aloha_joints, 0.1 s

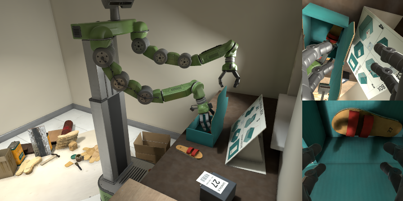R joints -28 26 18 59 18 -98 -30, 644 49 111, 41 -1 -91, 3 100 1, 95, tips 19 -56 146, 18 56 147, -18 55 146, -18 -55 146. L joints 16 61 8 45 82 -145 -113, 698 272 299, 10 -36 -93, 96 27 0, 64, tips 18 40 147, 18 -40 147, -18 -40 147, -18 40 147. Torso joints 750. Base. Camera 868 -1073 768, -45 80 -40, 88 47 -5
[0.272, 1.059, 0.134, 0.791, 1.429, -2.536, -1.964, 0.51, 0.018, 0.040, 0.147, 0.018, -0.040, 0.147, -0.018, -0.040, 0.147, -0.018, 0.040, 0.147, -0.494, 0.449, 0.317, 1.035, 0.322, -1.716, -0.528, 0.76, 0.019, -0.056, 0.146, 0.018, 0.056, 0.147, -0.018, 0.055, 0.146, -0.018, -0.055, 0.146, 0.750, 0.000, 0.000, 0.000]

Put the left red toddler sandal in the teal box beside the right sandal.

[0.270, 1.058, 0.135, 0.793, 1.429, -2.537, -1.962, 0.51, 0.018, 0.040, 0.146, 0.018, -0.040, 0.146, -0.018, -0.040, 0.146, -0.018, 0.040, 0.146, -0.392, 0.305, 0.403, 1.254, 0.568, -1.951, -0.819, 0.75, 0.019, -0.055, 0.147, 0.018, 0.056, 0.147, -0.018, 0.055, 0.147, -0.018, -0.055, 0.147, 0.749, 0.000, 0.000, 0.000]
